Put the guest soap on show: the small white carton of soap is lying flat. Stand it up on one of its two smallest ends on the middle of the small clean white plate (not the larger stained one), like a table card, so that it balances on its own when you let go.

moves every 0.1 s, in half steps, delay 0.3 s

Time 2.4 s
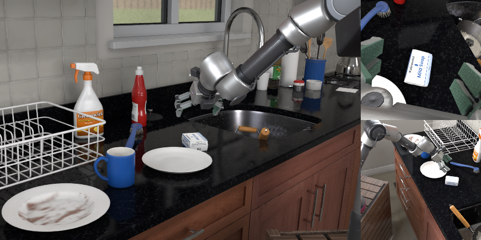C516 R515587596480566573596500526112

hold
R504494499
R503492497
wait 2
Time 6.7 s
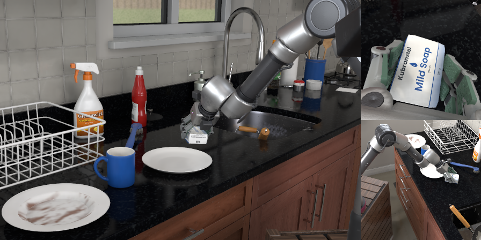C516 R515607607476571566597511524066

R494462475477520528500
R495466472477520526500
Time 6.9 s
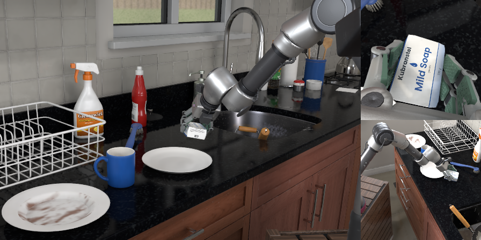C516 R515603605472573563596523517066

R494470468477522526500
R494474466475522527500
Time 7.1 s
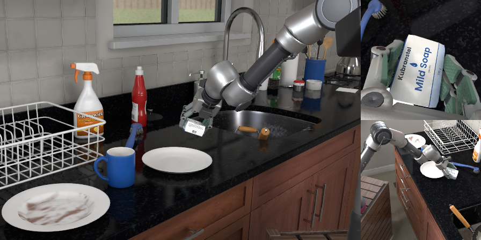C516 R514599603468575559594534508066

R494476466474522525500
R493476464474522525500
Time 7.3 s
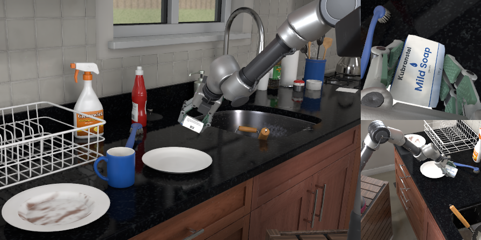C516 R513596600465576555590543498066

R492482463474524523500
R492484463473524521500
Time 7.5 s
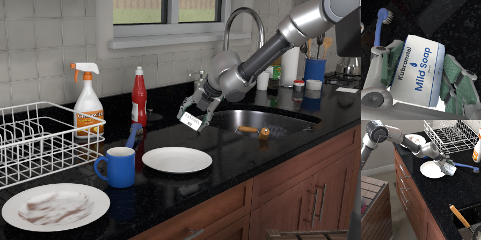C516 R513594597462577551586550488066

R492486461473524521500
R494490460473524521500
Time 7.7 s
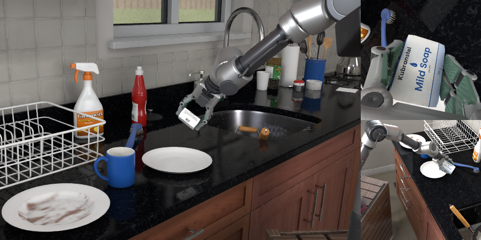C516 R512592594459578547580556477066

R494494462473524521500
R494496460473524521500
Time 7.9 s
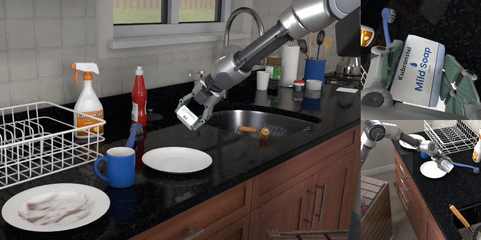C516 R511591590456579543573559465066

R492498461471524520500
R492500461471524520500
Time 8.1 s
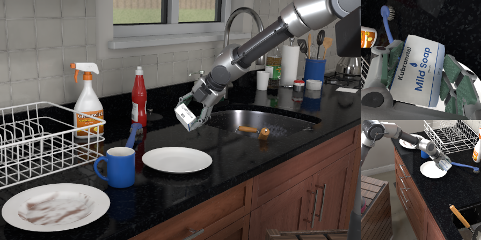C516 R510590586454580539565560453066

R493502464471522520500
R495504464471522520500
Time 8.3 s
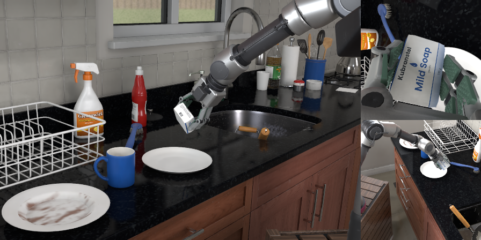C516 R509590583452580537558560445066

R496508468470522518500
R494512468470522518500
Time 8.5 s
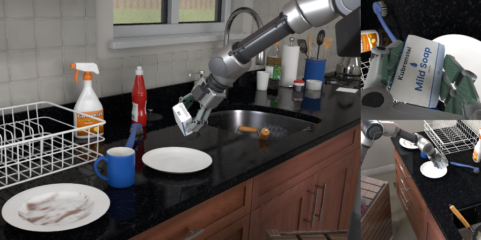C516 R508591580449580533549558435066

R495514470469522516500
R495514472467522517500
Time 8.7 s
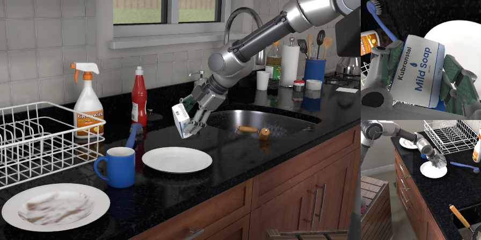C516 R507592575445579528537553423066

R496516474467522517500
R497520478467520517500
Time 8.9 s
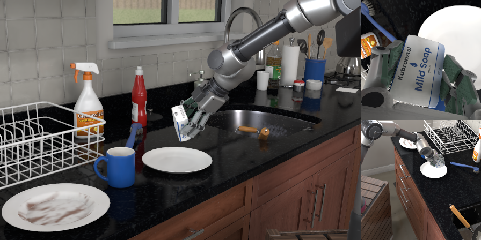C516 R507593572442578524527546416066

R498522480467518515500
R499524484464518513500
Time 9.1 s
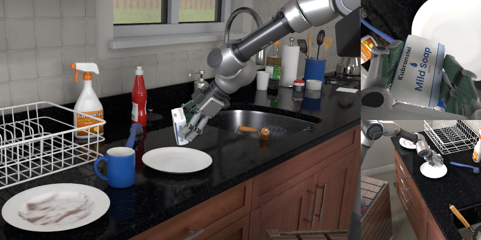C516 R506595569440577520518538409066

R500526485466516511500
R501524491471514509500
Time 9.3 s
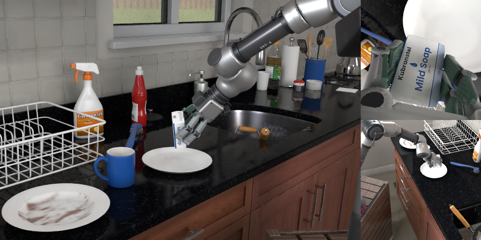C516 R505597567437576517509528404066

R502522493481510506500
R503522495489506504500
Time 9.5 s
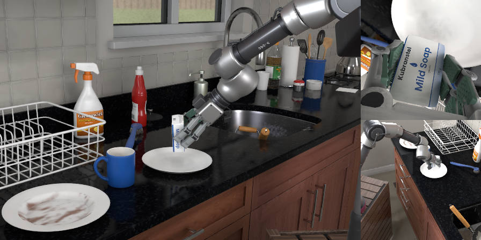C516 R505600565434574512501517401066

R503514497494502502500
hold
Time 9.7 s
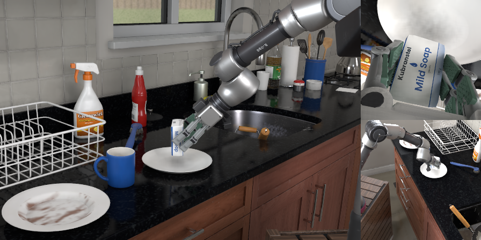C516 R505603564432573507495506400066

hold
hold
